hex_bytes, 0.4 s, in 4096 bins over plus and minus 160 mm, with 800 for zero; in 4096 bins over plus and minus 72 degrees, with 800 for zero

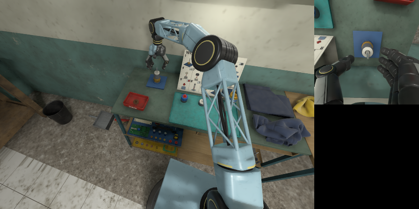R 2 621 818, 0 100 0, -97 0 25, 70, tips 0 -47 176, 30 46 178, 0 46 178, -30 45 178. Camera 792, 0 81 59, 100 0 0

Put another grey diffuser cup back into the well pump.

991597705800800800895800800800800800800800800800800800800
